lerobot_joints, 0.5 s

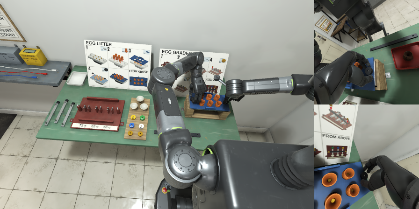R joints 99 19 -113 103 65 -93 133, 474 -103 127, 1 0 -100, 68 -73 0, 29, tips 15 25 125, 24 69 126, 6 68 125, -10 43 56, -22 42 51. L joints 89 16 -103 55 128 -97 -119, 476 98 128, 0 1 -100, 92 39 0, 29, tips 15 -24 124, 24 -68 125, 6 -68 125, -10 -43 56, -22 -42 51. Torso joints 365. Base. Camera -103 303 842, 58 0 -81, 6 -100 4
{"right_j1.pos": 98.7, "right_j2.pos": 19.2, "right_j3.pos": -113.4, "right_j4.pos": 102.8, "right_j5.pos": 64.7, "right_j6.pos": -92.5, "right_j7.pos": 133.3, "right_grip.pos": 31, "right_thumb_x.pos": 14.5, "right_thumb_y.pos": 24.5, "right_thumb_z.pos": 124.7, "right_index_x.pos": 24.3, "right_index_y.pos": 69.2, "right_index_z.pos": 125.7, "right_middle_x.pos": 6.5, "right_middle_y.pos": 68.5, "right_middle_z.pos": 124.7, "right_ring_x.pos": -10.0, "right_ring_y.pos": 43.3, "right_ring_z.pos": 55.6, "right_little_x.pos": -21.9, "right_little_y.pos": 42.0, "right_little_z.pos": 50.8, "left_j1.pos": 88.9, "left_j2.pos": 15.8, "left_j3.pos": -103.0, "left_j4.pos": 55.4, "left_j5.pos": 128.3, "left_j6.pos": -96.8, "left_j7.pos": -118.9, "left_grip.pos": 30, "left_thumb_x.pos": 15.0, "left_thumb_y.pos": -24.4, "left_thumb_z.pos": 124.3, "left_index_x.pos": 24.0, "left_index_y.pos": -68.0, "left_index_z.pos": 125.4, "left_middle_x.pos": 5.9, "left_middle_y.pos": -68.1, "left_middle_z.pos": 125.0, "left_ring_x.pos": -9.9, "left_ring_y.pos": -43.0, "left_ring_z.pos": 55.7, "left_little_x.pos": -21.9, "left_little_y.pos": -41.7, "left_little_z.pos": 51.1, "t1.pos": 364.9, "forward.pos": 0.0, "left.pos": 0.0, "turn_left.pos": 0.0}

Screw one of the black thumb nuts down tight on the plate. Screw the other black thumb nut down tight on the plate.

{"right_j1.pos": 104.8, "right_j2.pos": 36.5, "right_j3.pos": -121.6, "right_j4.pos": 114.2, "right_j5.pos": 49.9, "right_j6.pos": -51.0, "right_j7.pos": 81.5, "right_grip.pos": 32, "right_thumb_x.pos": 14.5, "right_thumb_y.pos": 24.3, "right_thumb_z.pos": 124.7, "right_index_x.pos": 24.2, "right_index_y.pos": 69.4, "right_index_z.pos": 125.7, "right_middle_x.pos": 6.5, "right_middle_y.pos": 69.3, "right_middle_z.pos": 125.7, "right_ring_x.pos": -9.9, "right_ring_y.pos": 40.1, "right_ring_z.pos": 65.0, "right_little_x.pos": -20.9, "right_little_y.pos": 39.5, "right_little_z.pos": 57.8, "left_j1.pos": 92.9, "left_j2.pos": 36.9, "left_j3.pos": -106.7, "left_j4.pos": 85.8, "left_j5.pos": 126.1, "left_j6.pos": -52.5, "left_j7.pos": -60.8, "left_grip.pos": 31, "left_thumb_x.pos": 15.2, "left_thumb_y.pos": -23.9, "left_thumb_z.pos": 124.3, "left_index_x.pos": 24.0, "left_index_y.pos": -69.3, "left_index_z.pos": 125.3, "left_middle_x.pos": 5.9, "left_middle_y.pos": -69.7, "left_middle_z.pos": 125.0, "left_ring_x.pos": -9.9, "left_ring_y.pos": -40.1, "left_ring_z.pos": 64.2, "left_little_x.pos": -21.0, "left_little_y.pos": -38.2, "left_little_z.pos": 56.9, "t1.pos": 365.3, "forward.pos": -0.1, "left.pos": 0.0, "turn_left.pos": 0.0}
